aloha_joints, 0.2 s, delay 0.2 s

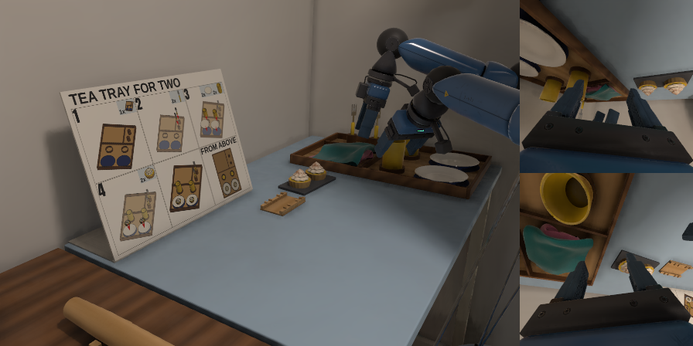R joints -24 7 103 3 -96 -11, 483 -24 129, 20 14 -97, -58 81 0, 65. L joints -33 -26 123 0 -56 0, 362 33 112, 54 -35 -77, 55 84 0, 74. Torso joints 742. Base. Camera -87 1016 411, 63 -70 -33, -74 -67 0
[-0.575, -0.461, 2.141, 0.001, -0.980, -0.006, 0.78, -0.423, 0.126, 1.797, 0.045, -1.681, -0.189, 0.70, 0.742, 0.000, 0.000, 0.000]

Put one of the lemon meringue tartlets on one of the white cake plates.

[-0.579, -0.459, 2.140, -0.003, -0.982, 0.000, 0.78, -0.520, 0.390, 1.342, 0.080, -1.533, -0.366, 0.70, 0.742, 0.000, 0.000, 0.000]
